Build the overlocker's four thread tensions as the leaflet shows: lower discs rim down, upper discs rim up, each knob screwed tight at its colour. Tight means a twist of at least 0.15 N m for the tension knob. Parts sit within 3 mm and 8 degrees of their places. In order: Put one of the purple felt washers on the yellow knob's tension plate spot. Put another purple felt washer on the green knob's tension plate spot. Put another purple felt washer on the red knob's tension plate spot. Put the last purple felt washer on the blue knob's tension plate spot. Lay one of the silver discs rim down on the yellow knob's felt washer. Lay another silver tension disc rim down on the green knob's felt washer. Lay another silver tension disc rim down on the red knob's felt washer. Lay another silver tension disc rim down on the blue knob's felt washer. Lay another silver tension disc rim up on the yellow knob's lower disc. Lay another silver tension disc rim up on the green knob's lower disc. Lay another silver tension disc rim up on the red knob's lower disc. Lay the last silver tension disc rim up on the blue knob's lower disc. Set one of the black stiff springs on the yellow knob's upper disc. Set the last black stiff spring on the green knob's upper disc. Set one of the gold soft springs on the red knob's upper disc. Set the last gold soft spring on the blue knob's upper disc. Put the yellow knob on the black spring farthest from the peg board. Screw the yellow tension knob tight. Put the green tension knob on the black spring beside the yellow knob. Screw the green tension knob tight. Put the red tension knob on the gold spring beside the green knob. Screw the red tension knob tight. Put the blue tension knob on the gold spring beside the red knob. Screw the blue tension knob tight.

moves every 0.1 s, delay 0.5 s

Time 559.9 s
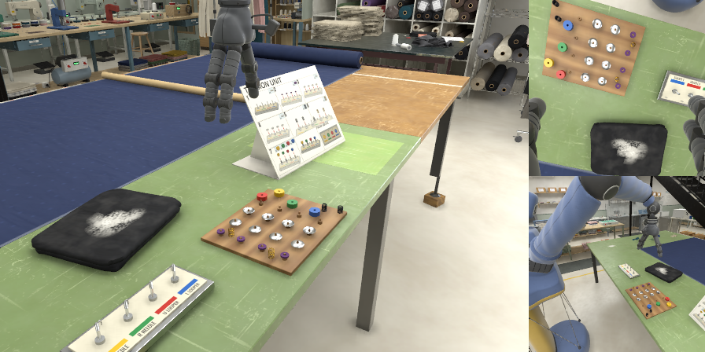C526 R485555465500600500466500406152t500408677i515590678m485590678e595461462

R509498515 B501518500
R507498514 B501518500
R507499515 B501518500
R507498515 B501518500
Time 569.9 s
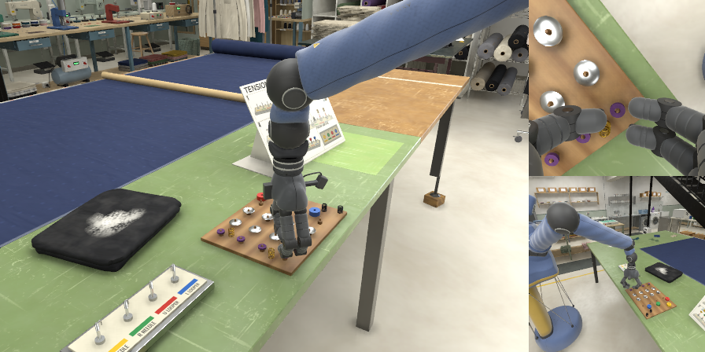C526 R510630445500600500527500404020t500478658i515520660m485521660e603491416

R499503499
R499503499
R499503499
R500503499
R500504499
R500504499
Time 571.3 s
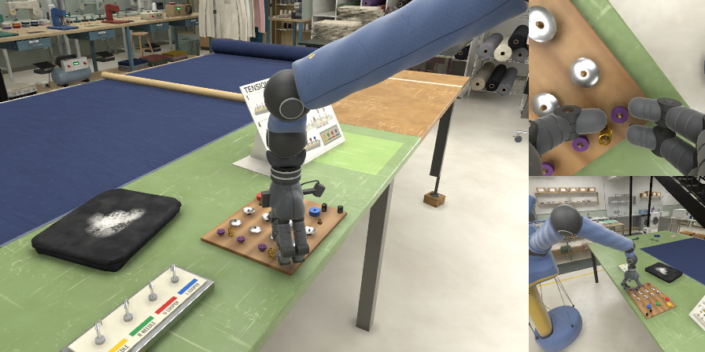C526 R509635445500600500527500404020t500478658i515520660m485521660e601493417

R500501499
R500501499
R501498499
Rt500499501
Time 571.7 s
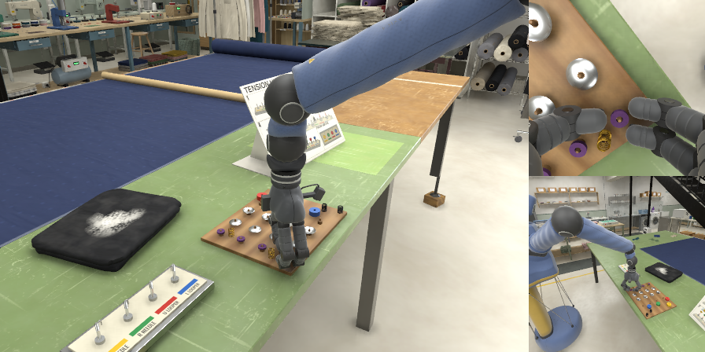C526 R510637445500600500527500404020t500478658i515520660m485521660e601494418

hold
hold
hold
hold
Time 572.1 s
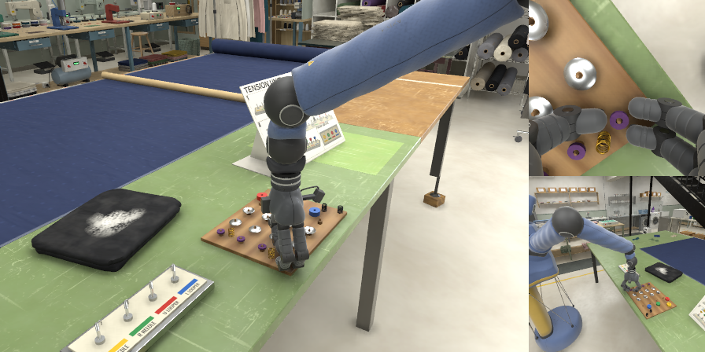C526 R509638445500600500527500404020t500478658i515520660m485521660e600495418

Rt500501500i500499500m500498500
Rt500505500i500495500m500495500
hold
Ri500495500m500495500
Rt500503500i500495500m500495500
Rt500503500i500495500m500495500
Rt500498500i500495500m500499500
Ri500495500m500501500
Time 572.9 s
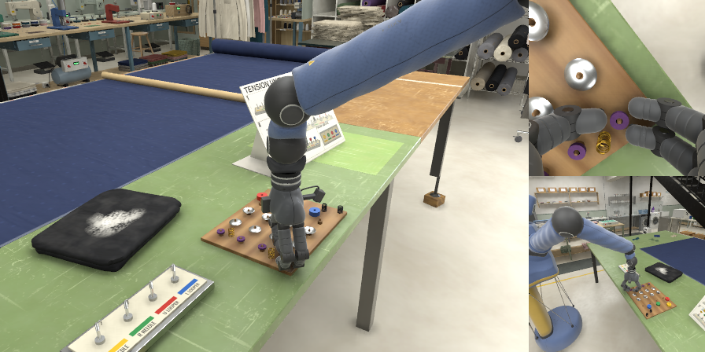C526 R510638445500600500527500404018t500479658i515520660m485519660e600495418

Ri500494500
Rt500501500i500500499m500499500
Rt500504499i500499499m500497499
Ri500499498
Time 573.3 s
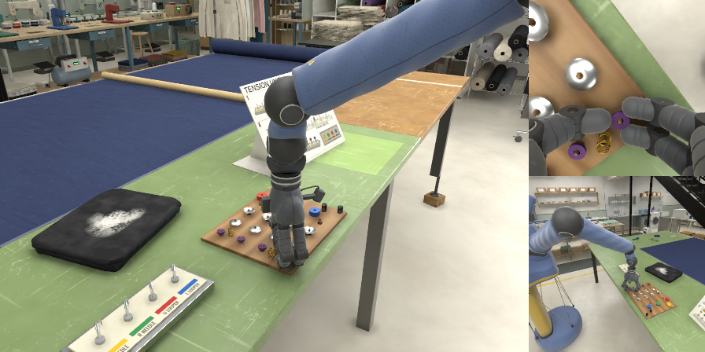C526 R510637445500600500527500404009t500483659i515514660m485514660e600495418

hold
hold
hold
hold
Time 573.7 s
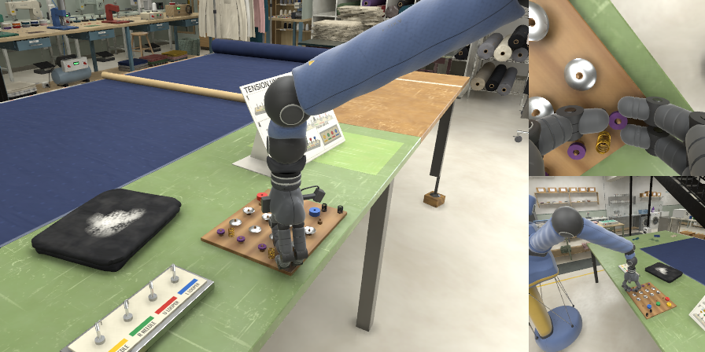C526 R510637445500600500527500404010t500481659i515510661m485515660e600494418

hold
hold
R500494499
R500488498
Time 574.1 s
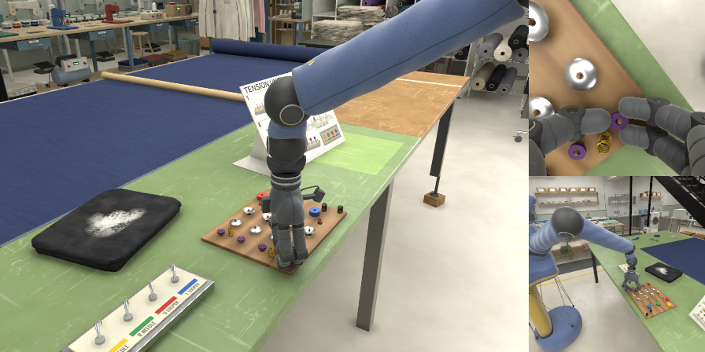C526 R510637445500600500527500404007t500482659i515511660m485514660e600495418

R499477497501497500500
R497469495500494500500m500497499
R487463488500492500500
R476465480500492500500t500503499
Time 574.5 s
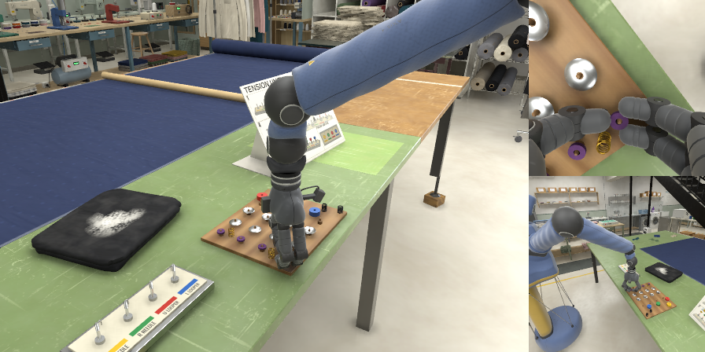C526 R510637445500600500527500404007t500482659i515511660m485514660e600495418

R466476472500491500500i500497499
R462488468500491500500
R460496467500490500500t500503498
R459498466499490500500
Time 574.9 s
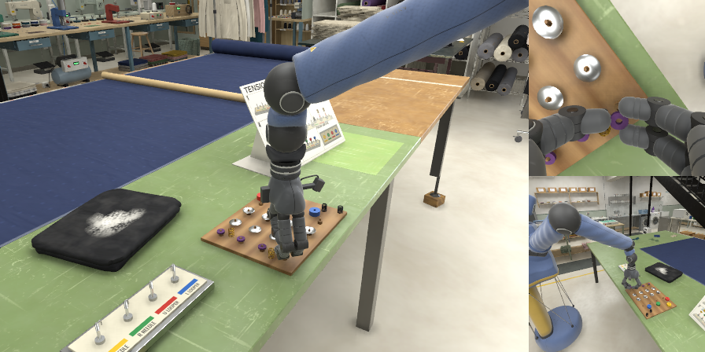C526 R509629445500600500531500405007t500483659i515511660m485513660e602490416

R459498465499490500500
R459498466500490501500
R459498466500489501500
R459498466499489501500
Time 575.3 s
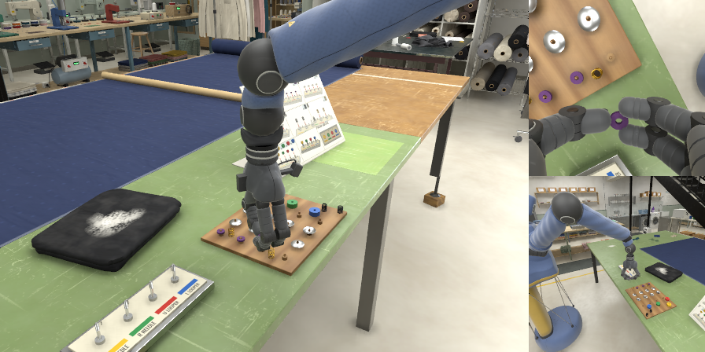C526 R496619434500600501543501410007t500483659i515511660m485513660e591481412

R459498466499490501500
R459498466500490501500e462506494
R459498466500490501500e465512497
R459499466499490501500e466517499
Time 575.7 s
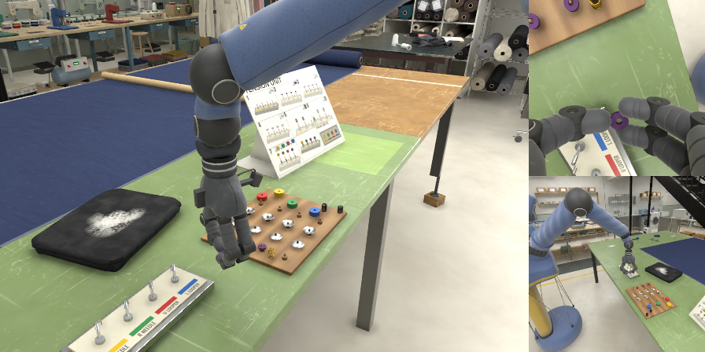C526 R478619420501600501556500417007t500483658i515511660m485513660e573477408

R459499467500490501500e465517498
R461500467500490501500e463511492
R464500470500491501500e465509490
R470501474500492501500e472516496
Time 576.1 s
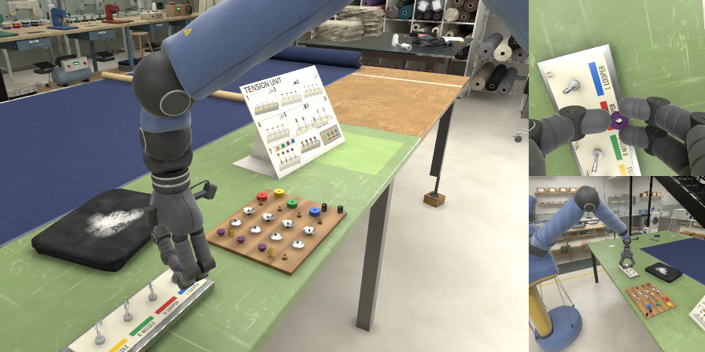C526 R460619405501600501568500427007t500483658i515511660m485513660e555475403

R479503482500492501500e480516499
R487505488499493501500e485511498
R494502494e491506499
R498499497500499501500e497504501
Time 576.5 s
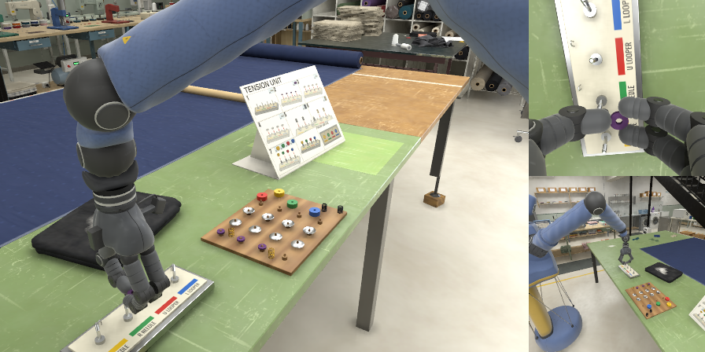C526 R443620391500600501579500438007t500483658i515511660m485513660e539479399

hold
hold
hold
R501500499
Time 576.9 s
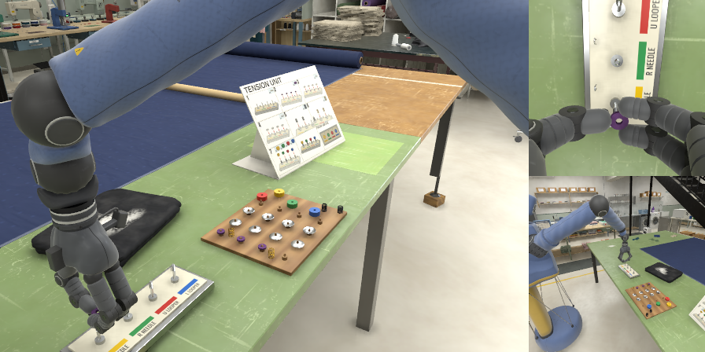C526 R433622383500600500585500448007t500483658i515511660m485513660e530483397

R500503500
R500504500
R500504499
R501504498
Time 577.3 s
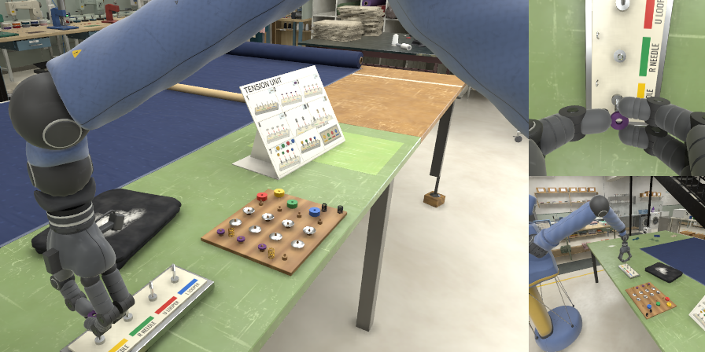C526 R432622382500600500586500448007t500483658i515511660m485513660e529483397

R501504498
R501504499
R501503499
R501503499
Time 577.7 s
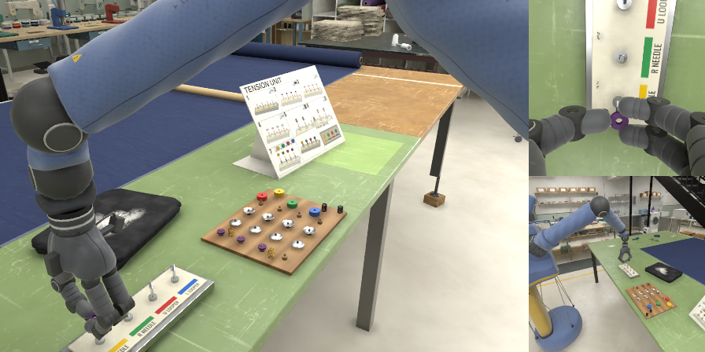C526 R432624382500600500586500448007t500483658i515511660m485513660e529484397

R501503499
R501504499
R500504499
R500504499
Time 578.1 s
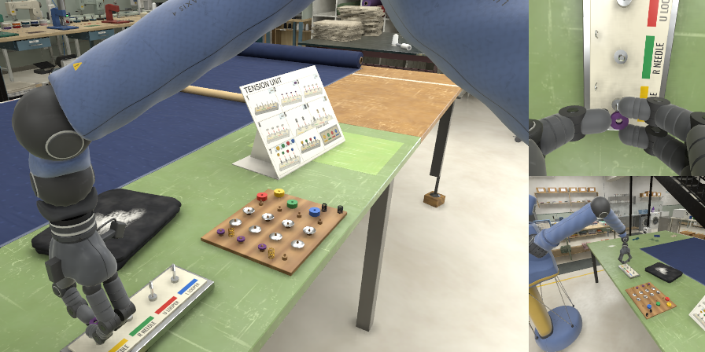C526 R432626382500600500586500448007t500483658i515511660m485513660e528485397

R501504498
R501504498
R501504499
R501504499
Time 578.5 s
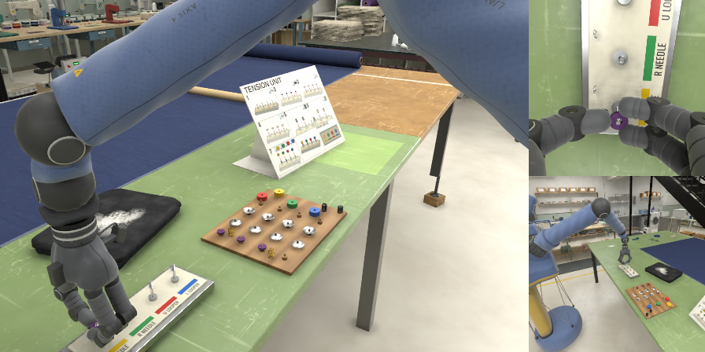C526 R432628382500600500586500448007t500483658i515511660m485513660e528486398

R500504499
R500504498
R501503498
R501502499
